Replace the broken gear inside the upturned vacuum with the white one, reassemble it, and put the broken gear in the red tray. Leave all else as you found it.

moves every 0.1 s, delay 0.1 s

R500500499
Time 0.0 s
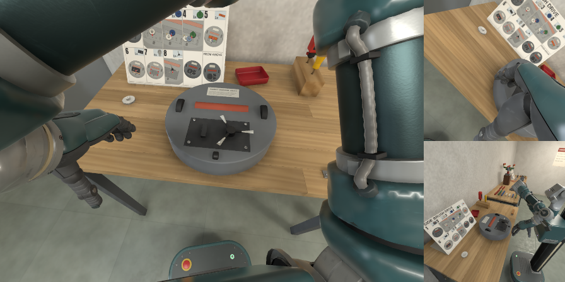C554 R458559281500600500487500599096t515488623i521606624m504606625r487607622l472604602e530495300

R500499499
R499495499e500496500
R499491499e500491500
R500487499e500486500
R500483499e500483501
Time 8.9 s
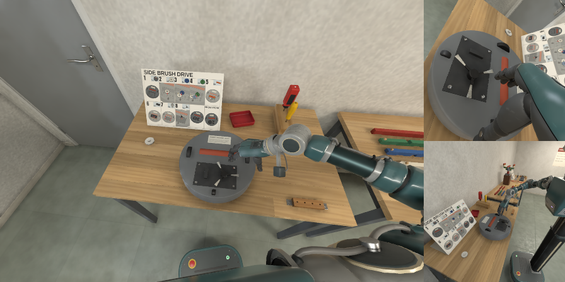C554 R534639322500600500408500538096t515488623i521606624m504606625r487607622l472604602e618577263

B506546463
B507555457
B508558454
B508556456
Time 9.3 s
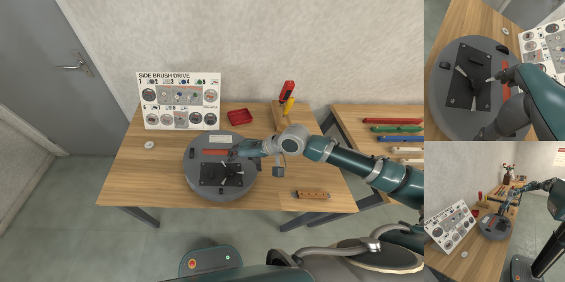C554 R534639322500600500408500538096t515488623i521606624m504606625r487607622l472604602e618577264

B507549461
B505538469
B503524480
hold
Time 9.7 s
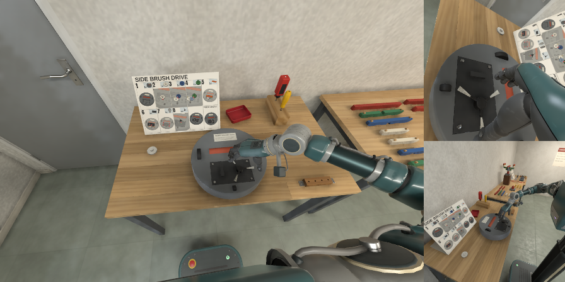C554 R535639323500600500408500538096t515488623i521606624m504606625r487607622l472604602e620577263

hold
B500500500
Rm500498500
Ri498500500m500481499r500489501l500498501
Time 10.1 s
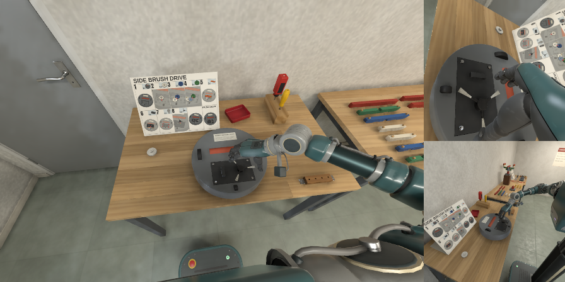C554 R535640322500600500408500538096t515488623i521606624m504606625r487607622l472604602e618577263

Ri496500500m500456485r500458494l502476507
Ri495500500m502444462r502436467l506446496
Rm502458456r503448447l507438468
Ri498500500m502482468r502476456l504462454
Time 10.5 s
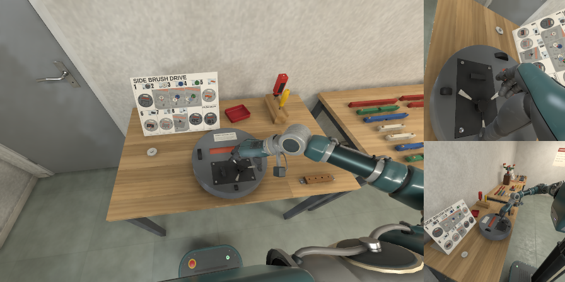C554 R535639322500600500408500538081t515488623i517606624m504562610r488564614l474578609e619577263

Rl502488463
Rm500499494l500500484
Ri500499500m500500496r500501495l501500494
R499501500t500506501i500494501
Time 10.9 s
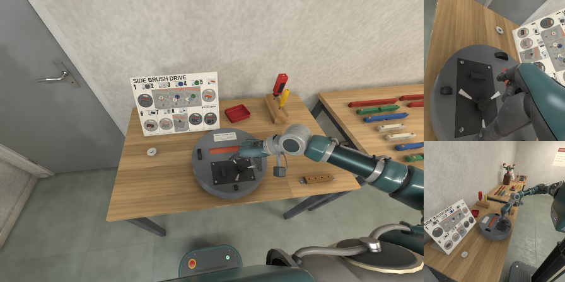C554 R535639322500600500408500538072t515488623i516605624m506544578r490540570l479539562e618577263

R498505500t500511501i500489501m500500498
R497508501t500512501i500485501
R497509501500501500500t500513500i500486500
R497509502t500513500i500487500
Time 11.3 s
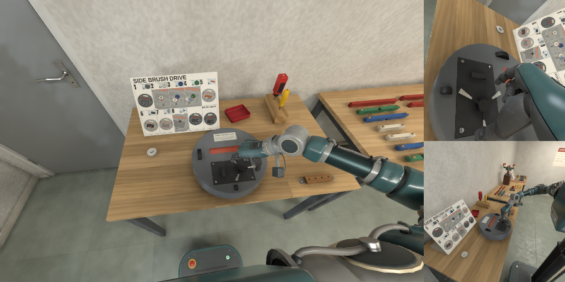C554 R534641323500600500408500538056t515498624i516594625m506544574r490540566l479539559e618578264

R498509502t500513500i500488500
R498510502t500506500i500494500
R497510501500501500500t500505500i500496500
R497510501t500503500
